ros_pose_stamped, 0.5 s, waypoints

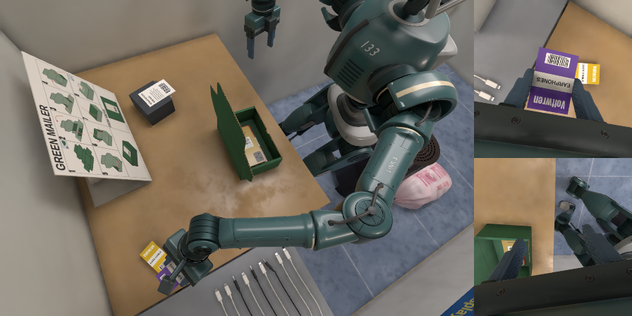R 339 -143 222, -10 12 -99, -82 -57 1, 82. L 643 512 127, 40 30 -86, 60 -80 0, 53. Base. Camera 535 495 766, -11 -40 -91, -99 12 7
right_pose: {position: {x: 0.3392, y: -0.1428, z: 0.2219}, orientation: {x: -0.884, y: 0.460, z: 0.071, w: 0.033}}
right_gripper: {position: 0.0816}
left_pose: {position: {x: 0.6435, y: 0.5118, z: 0.1268}, orientation: {x: -0.916, y: -0.307, z: -0.247, w: 0.082}}
left_gripper: {position: 0.0531}
base: {forward: 0.0000, left: 0.0000, turn_left: 0.000}

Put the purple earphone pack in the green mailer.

right_pose: {position: {x: 0.3396, y: -0.1425, z: 0.2218}, orientation: {x: -0.884, y: 0.460, z: 0.071, w: 0.034}}
left_pose: {position: {x: 0.6439, y: 0.5119, z: 0.1262}, orientation: {x: -0.914, y: -0.311, z: -0.249, w: 0.082}}
left_gripper: {position: 0.0433}
base: {forward: -0.0001, left: -0.0018, turn_left: 0.015}
